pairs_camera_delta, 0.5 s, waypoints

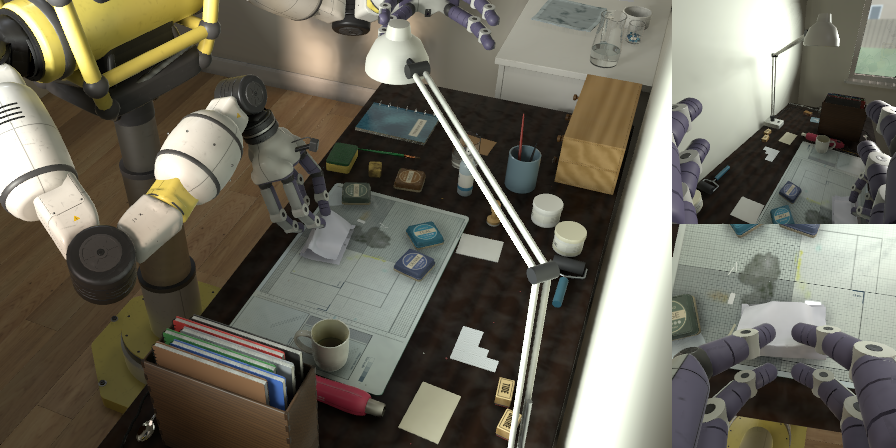R -60 -18 1796, 42 75 50, -25 63 -74, 19, tips 29 -22 235, 29 22 235, -29 22 235, -29 -22 235. L 219 -422 1662, 0 69 -72, -100 -1 -1, 202, tips 29 117 235, 29 -117 234, -29 -117 234, -29 117 234. Camera 1953, -1 -77 -64

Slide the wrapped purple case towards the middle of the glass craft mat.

R: position x=+3 y=+23 z=+22 rotation rx=-0.4 ry=+1.7 rz=+1.5 grip=-1 thumb thumb_x=+0 thumb_y=+0 thumb_z=+0 index index_x=+0 index_y=+0 index_z=+0 middle middle_x=+0 middle_y=+0 middle_z=+0 ring ring_x=+0 ring_y=+0 ring_z=+0 | L: position x=+0 y=+0 z=+0 rotation rx=-0.1 ry=+0.0 rz=+0.0
